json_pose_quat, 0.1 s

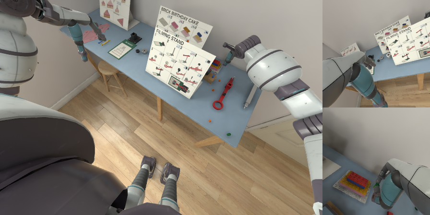R 906 -236 90, 6 7 -100, 96 -28 4, 2, tips 24 42 133, 27 73 135, 9 56 78. L 494 449 347, 0 0 -100, -100 0 0, 119, tips 21 14 152, 30 -130 154, 6 -130 154. Base. Camera 163 19 679, 39 13 -91, 31 -95 0
{"right": {"position": [0.906, -0.236, 0.090], "rotation": [0.010, -0.799, -0.600, -0.046], "gripper": 0.002, "thumb": [0.024, 0.042, 0.133], "index": [0.027, 0.073, 0.135], "middle": [0.009, 0.056, 0.078]}, "left": {"position": [0.494, 0.449, 0.347], "rotation": [0.000, 0.707, -0.707, -0.001], "gripper": 0.119, "thumb": [0.021, 0.014, 0.152], "index": [0.030, -0.130, 0.154], "middle": [0.006, -0.130, 0.154]}, "base": [0.000, 0.000, 0.000]}

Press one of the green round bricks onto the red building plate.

{"right": {"position": [0.921, -0.207, 0.083], "rotation": [0.004, -0.801, -0.596, -0.049], "gripper": 0.000, "thumb": [0.026, 0.050, 0.130], "index": [0.028, 0.065, 0.131]}, "left": {"position": [0.493, 0.449, 0.347], "rotation": [0.001, 0.707, -0.707, 0.000]}}
